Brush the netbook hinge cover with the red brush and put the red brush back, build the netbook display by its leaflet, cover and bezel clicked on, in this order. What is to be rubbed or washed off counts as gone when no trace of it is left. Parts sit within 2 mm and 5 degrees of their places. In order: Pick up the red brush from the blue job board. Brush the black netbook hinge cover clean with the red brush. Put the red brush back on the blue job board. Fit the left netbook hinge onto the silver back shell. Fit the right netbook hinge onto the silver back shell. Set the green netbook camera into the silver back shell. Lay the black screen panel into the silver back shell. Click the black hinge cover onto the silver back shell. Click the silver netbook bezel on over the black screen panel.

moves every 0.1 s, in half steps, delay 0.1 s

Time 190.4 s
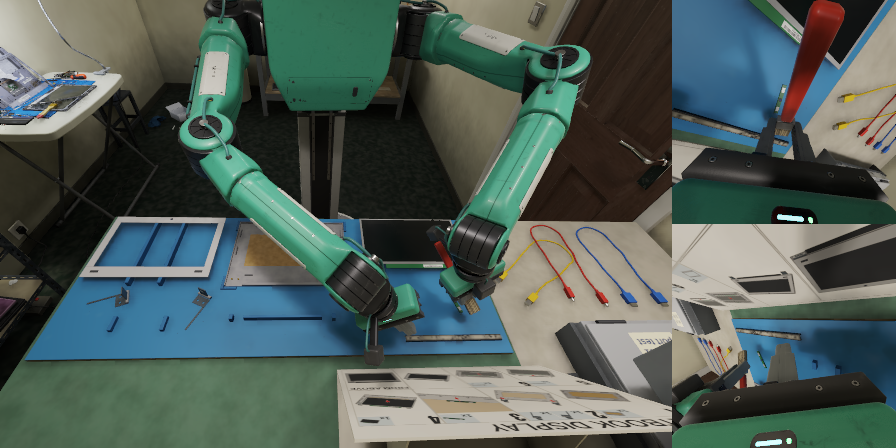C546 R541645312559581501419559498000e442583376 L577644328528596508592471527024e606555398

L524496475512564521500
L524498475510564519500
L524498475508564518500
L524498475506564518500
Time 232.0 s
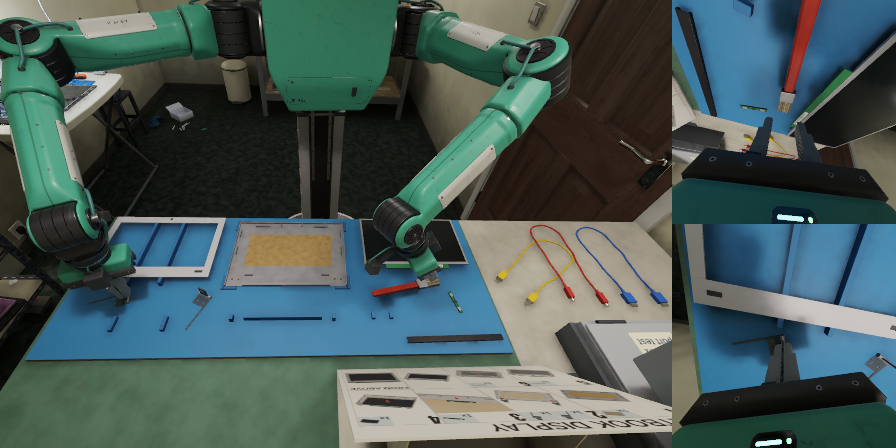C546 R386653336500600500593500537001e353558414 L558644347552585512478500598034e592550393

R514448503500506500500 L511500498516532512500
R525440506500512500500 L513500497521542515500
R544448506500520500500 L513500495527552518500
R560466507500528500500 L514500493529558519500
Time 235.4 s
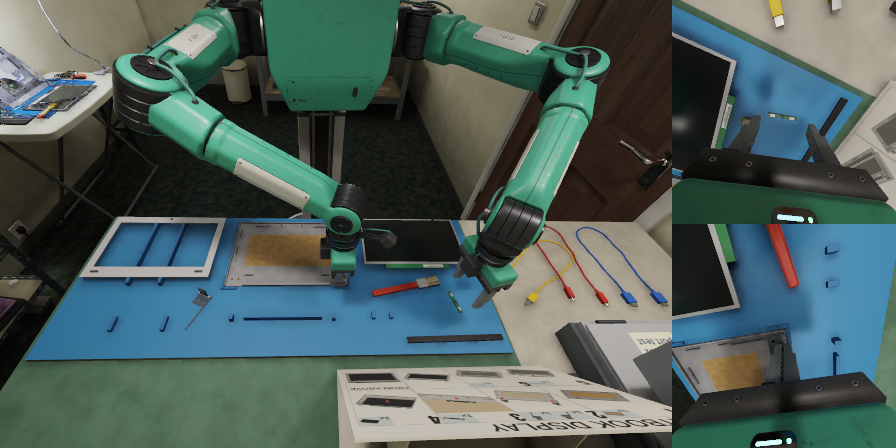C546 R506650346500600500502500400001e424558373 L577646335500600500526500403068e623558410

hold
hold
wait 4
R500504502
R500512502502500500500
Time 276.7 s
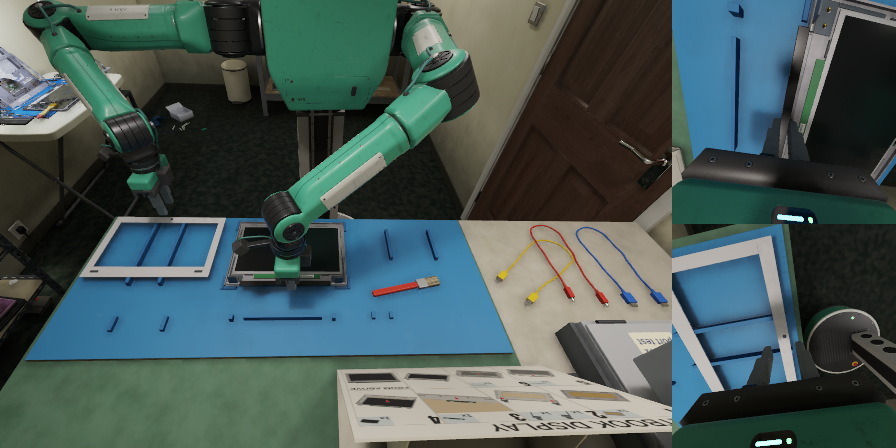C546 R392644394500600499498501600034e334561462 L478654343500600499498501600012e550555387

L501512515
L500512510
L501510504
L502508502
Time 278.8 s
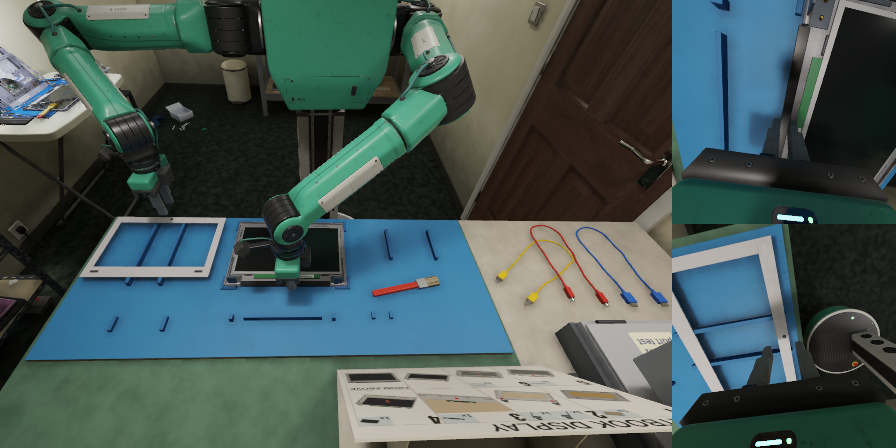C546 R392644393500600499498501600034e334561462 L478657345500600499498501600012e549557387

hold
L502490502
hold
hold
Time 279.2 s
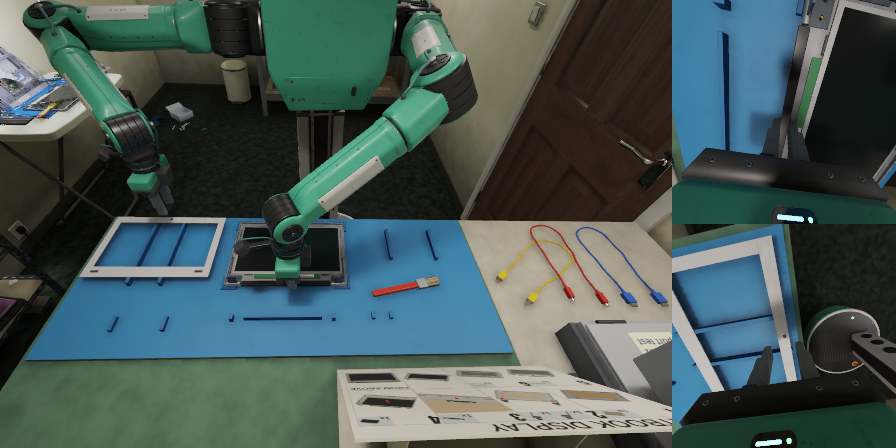C546 R392643394500600499498501600034e334561462 L478657345501600499498501600012e549556387

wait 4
L501500504
L501504504500500500510
L502502502500500500508
hold
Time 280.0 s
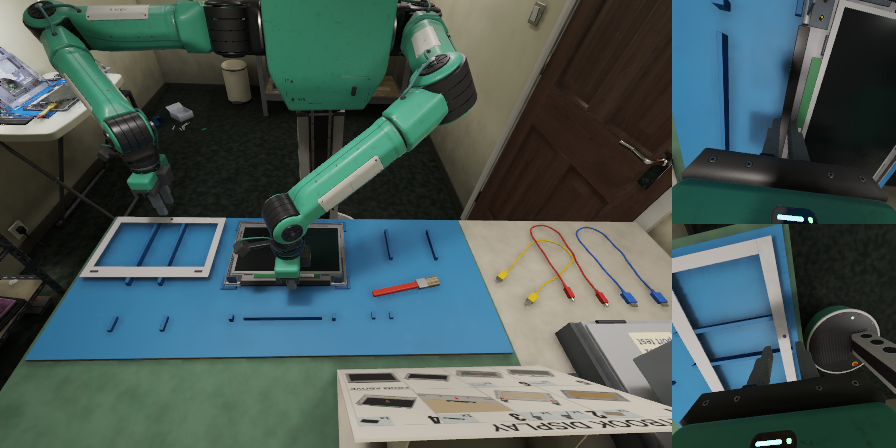C546 R392643394500600499498501600034e334561462 L478657345501600499498501600022e549557387

hold
hold
hold
R502508502 L503488503
R500520500502500500500 L503472503
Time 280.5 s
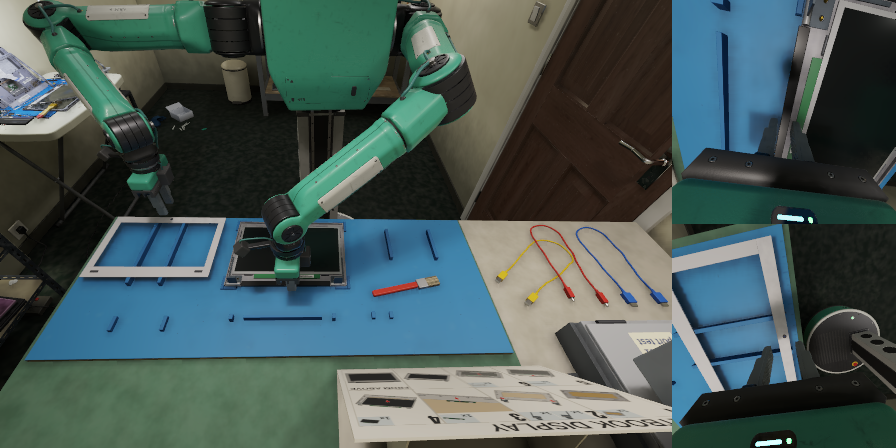C546 R392644394500600499498501600034e334561462 L478656345501600499498501600020e549556387

R500534500 L505454503
R500544500 L511442507
R502540502 L526444514
R502526502500500500500 L541454520500500500480
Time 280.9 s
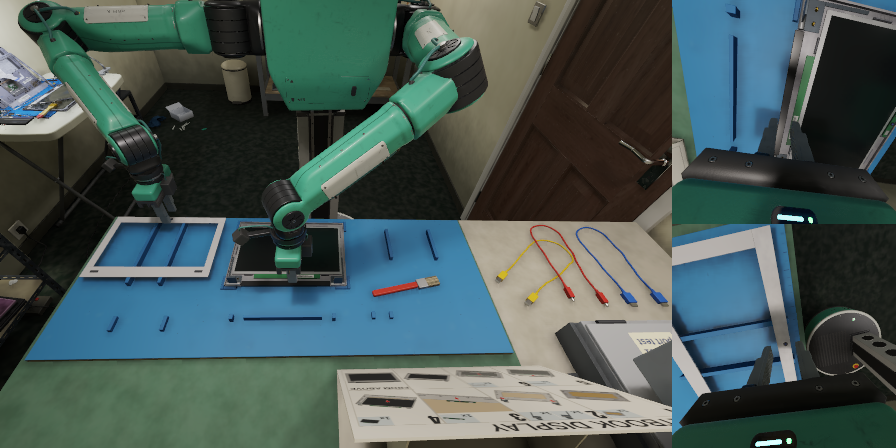C546 R391653393500600500498500600034e335561457 L481646346501600499498501600020e554548387

R502510502 L552472524
R502500502500500500466 L557486527
L548496523500500500500
L533498516
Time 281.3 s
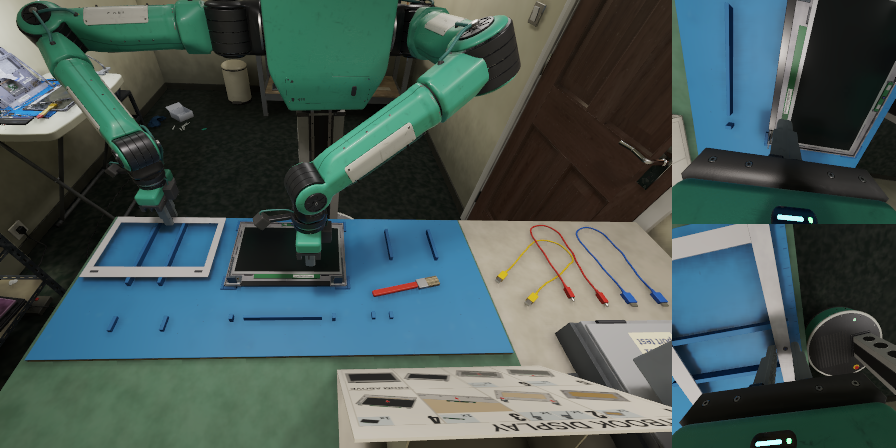C546 R392654393500600501498499600000e335561456 L491642350500600498498502600000e564542388

L516498510
L505498505
hold
hold
hold
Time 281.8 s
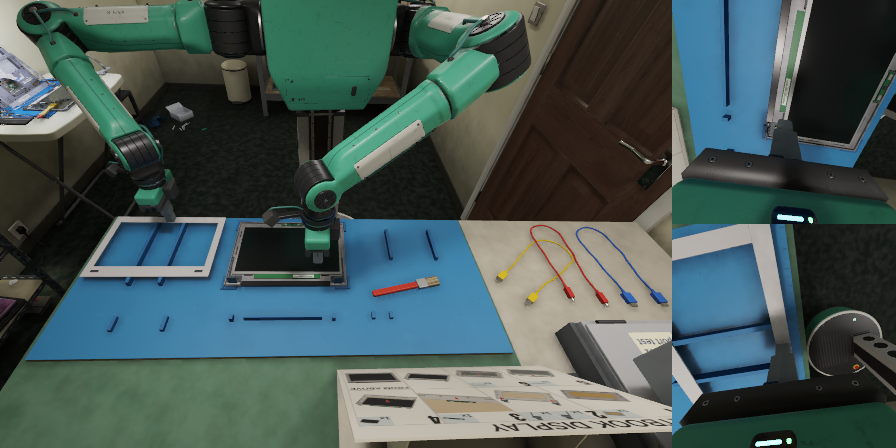C546 R391654393500600501498499600000e335561456 L493642351501600499498502600000e566541388

hold
hold
R502498502500500500534
hold
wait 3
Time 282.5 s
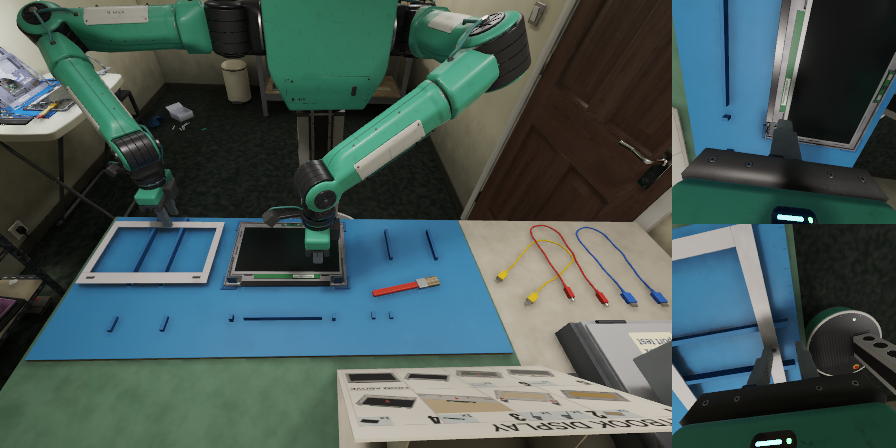C546 R391654393500600501498499600034e335561456 L493643351501600499498501600000e566541388

hold
R502494500
R502484500
R502468502
R502452502
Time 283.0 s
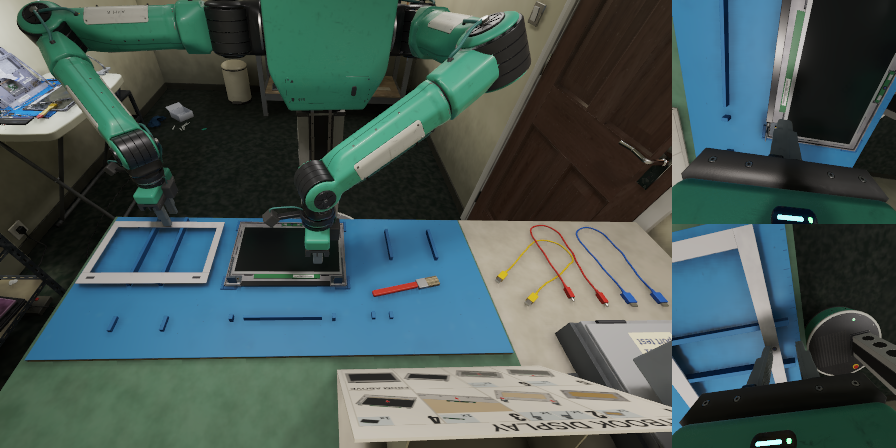C546 R391652393500600501498499600034e335561457 L493643351501600499498501600000e566541388

R503450503
R502462502
R502478500
R502490500
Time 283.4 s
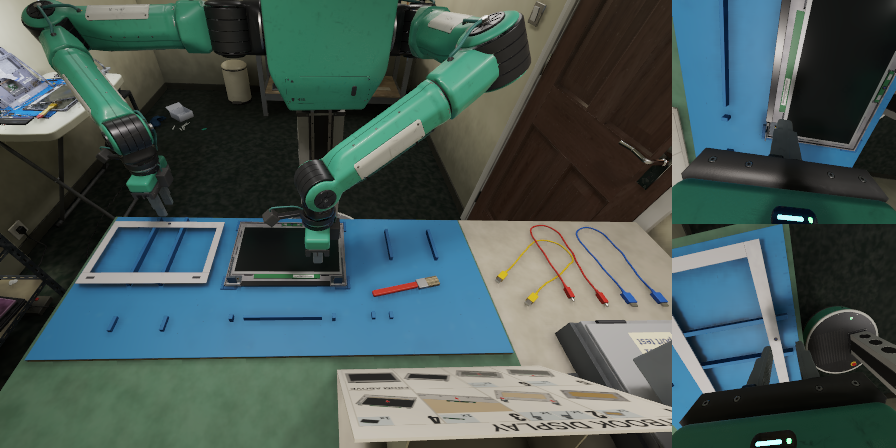C546 R391643393500600501498499600034e334561461 L493642351501600498498502600000e566541388

hold
hold
hold
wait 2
R501508496
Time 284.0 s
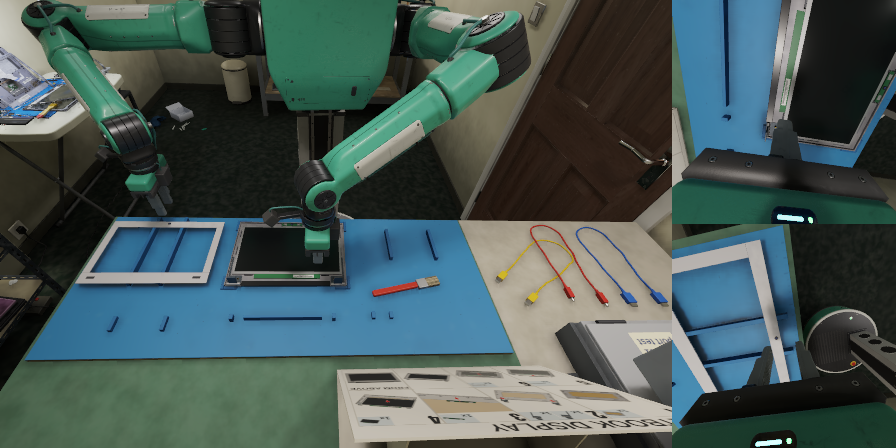C546 R391643393500600501498499600034e334561461 L493643351501600499498501600000e566541388

R501520488498500500500
R502534484
R502542484
R502540490
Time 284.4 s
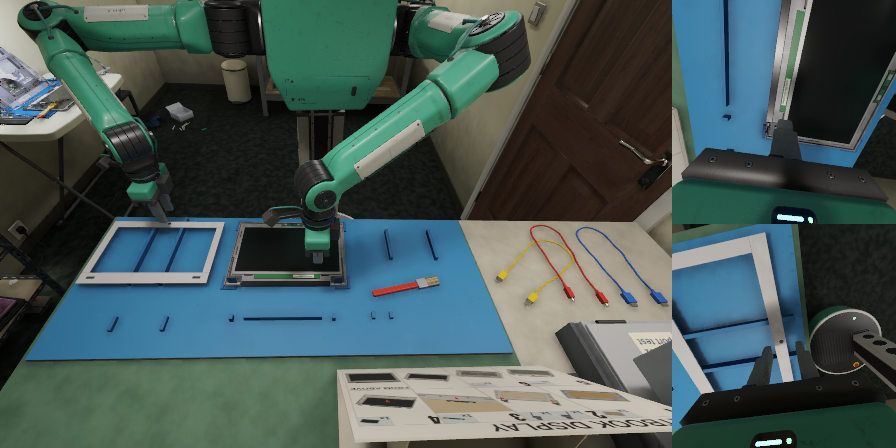C546 R391650390500600500498500600034e335560455 L493643351501600499498502600000e566541388

R503528497
R502514502
hold
hold
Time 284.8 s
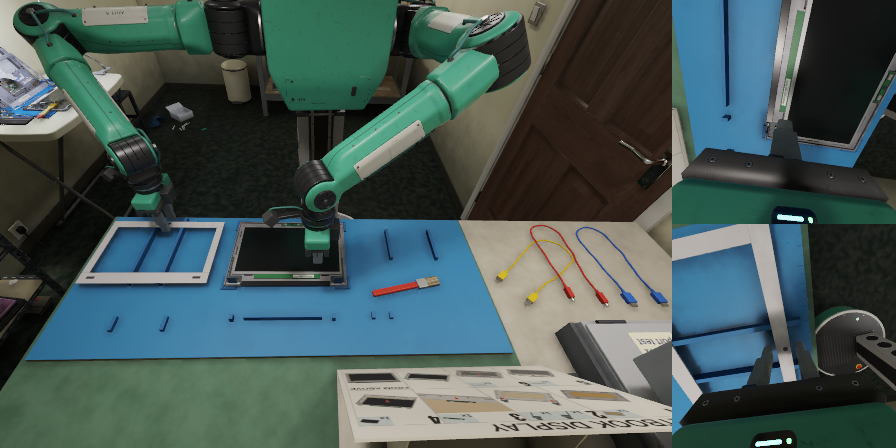C546 R391655389500600500498500600034e336560453 L493642351501600499498502600000e566541388

R502498502500500502466
hold
R502498502500500500500
hold
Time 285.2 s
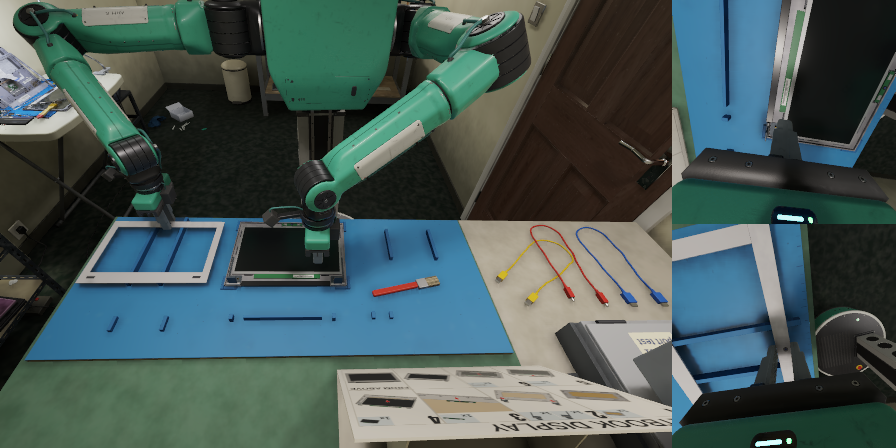C546 R391655389500600500498500600020e336560453 L493643351501600499498501600000e566541388

hold
hold
R504484501
R506470501
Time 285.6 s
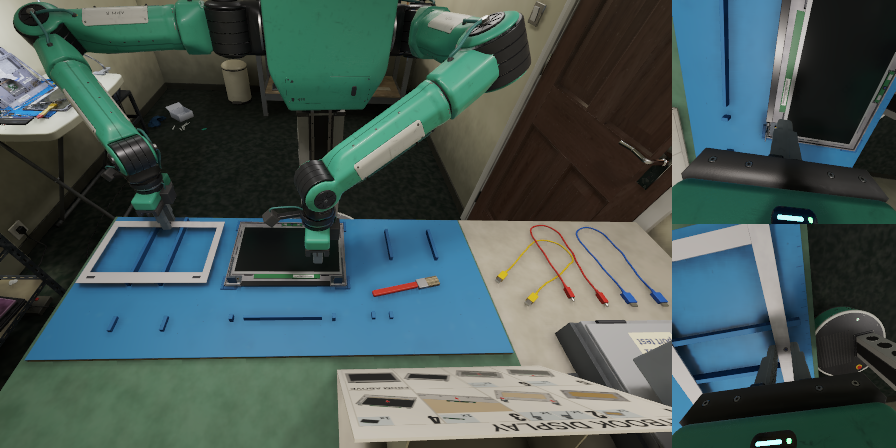C546 R391653389500600500498500600000e336560453 L493643351501600499498501600000e566541388

R516464504
R522466503
hold
hold
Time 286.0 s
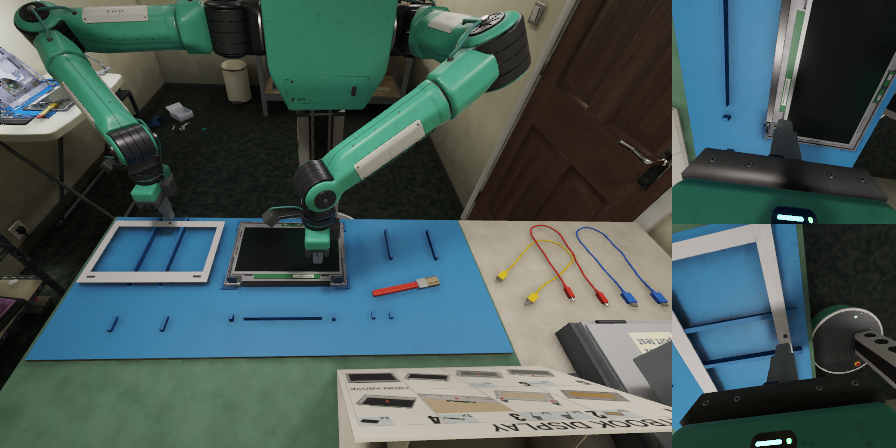C546 R394647389500600500498500600000e335560454 L493642351501600499498501600000e566541388

hold
R495500503500500500536
R491502502
R487504501
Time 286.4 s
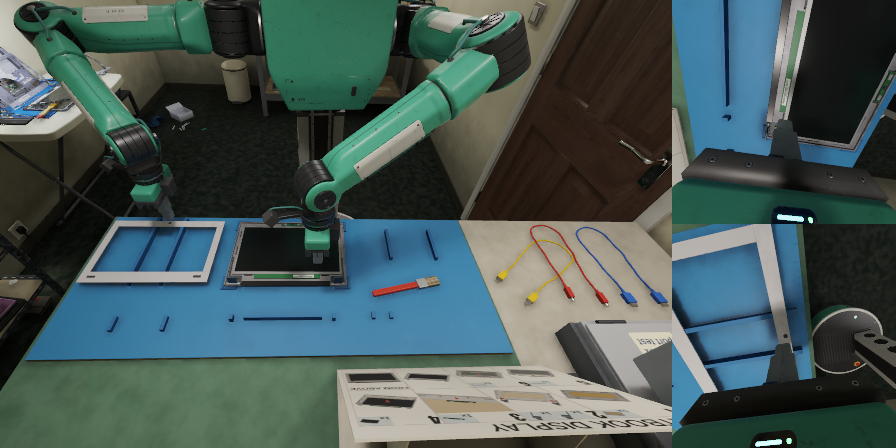C546 R393648389500600500498500600021e335560454 L493643351501600499498501600000e566541388

R487504501
hold
hold
hold
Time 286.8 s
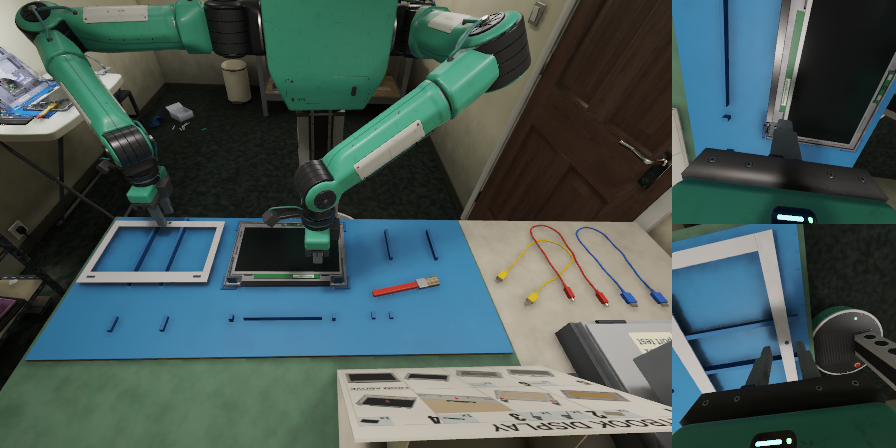C546 R391649389500600500498500600036e335560455 L493643351501600499498501600000e566541388

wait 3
R501512504
R503526505
R503528505
R503522503
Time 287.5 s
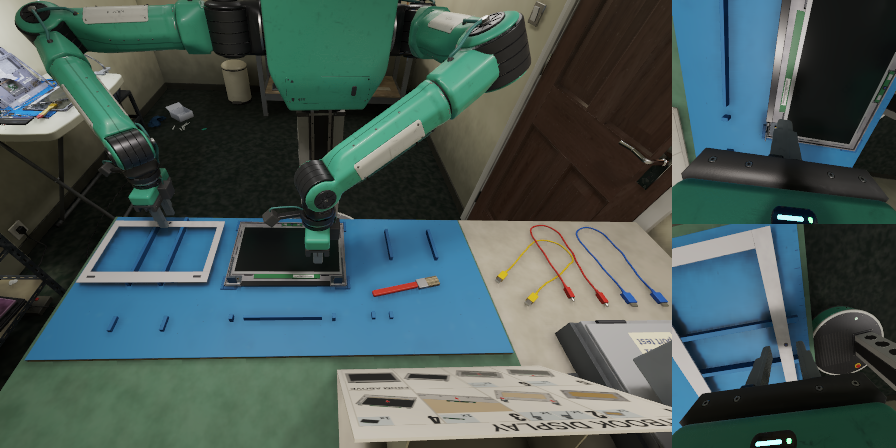C546 R391653389500600500498500600036e335560454 L493642351501600499498502600000e566541388

R502510502
hold
R502498502
R502498502500500500464
